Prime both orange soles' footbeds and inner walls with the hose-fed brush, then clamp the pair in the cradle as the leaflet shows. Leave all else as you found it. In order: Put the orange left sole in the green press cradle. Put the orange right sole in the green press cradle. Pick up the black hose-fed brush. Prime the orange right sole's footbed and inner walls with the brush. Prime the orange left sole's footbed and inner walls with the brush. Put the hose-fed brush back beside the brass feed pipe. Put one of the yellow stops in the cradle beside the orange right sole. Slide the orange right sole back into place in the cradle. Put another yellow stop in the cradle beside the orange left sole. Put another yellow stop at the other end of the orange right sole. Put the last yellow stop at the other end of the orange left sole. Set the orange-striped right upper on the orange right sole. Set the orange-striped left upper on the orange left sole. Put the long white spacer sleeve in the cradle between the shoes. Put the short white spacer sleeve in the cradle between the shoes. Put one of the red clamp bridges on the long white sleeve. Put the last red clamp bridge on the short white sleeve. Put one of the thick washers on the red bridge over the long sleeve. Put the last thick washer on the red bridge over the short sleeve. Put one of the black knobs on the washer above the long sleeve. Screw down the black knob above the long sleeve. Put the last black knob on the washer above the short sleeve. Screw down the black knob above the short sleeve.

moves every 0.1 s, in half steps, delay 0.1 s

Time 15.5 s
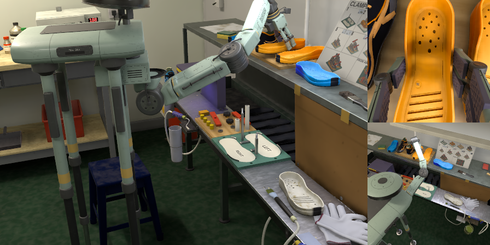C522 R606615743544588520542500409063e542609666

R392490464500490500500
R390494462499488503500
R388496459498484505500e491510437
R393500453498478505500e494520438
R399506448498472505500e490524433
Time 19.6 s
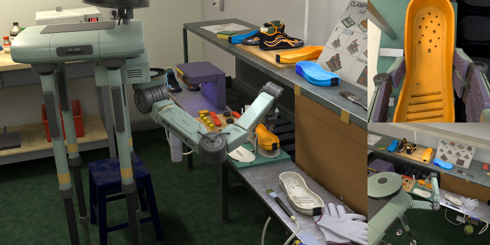C522 R573700689489588546594494533064e517674603

R503528501495500510500
R500514500
hold
hold
R500500500500500500500
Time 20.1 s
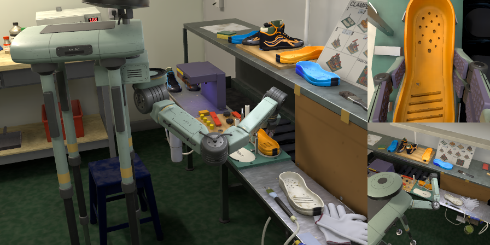C522 R574704689485588545594500533064e518675605

hold
hold
hold
hold
hold
hold
hold
R500500500500500500524
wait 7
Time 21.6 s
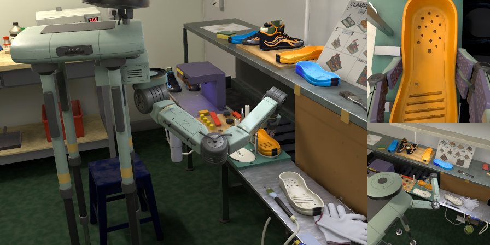C522 R574704689485588545594500533080e518675605

hold
hold
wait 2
R499488498500500496500
R497470497503500490500
R495444498504500483500
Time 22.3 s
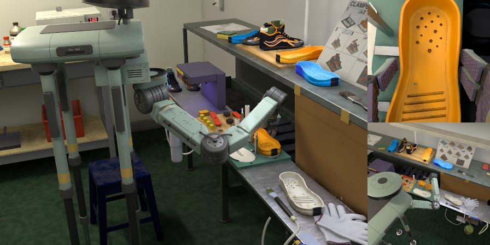C522 R574704689485588545594499533088e518675604

R493422498506500481500
R490402497504500483500
R486394497503502490500
R483392500500510496500
R480390503499518498500
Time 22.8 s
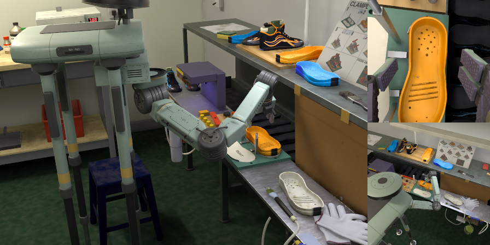C522 R571683688498588548594485532088e516667600

R479406506497528499500
R479416508497536499500
R482426509497538499500
R482426509496540500500
R482428509496538501500
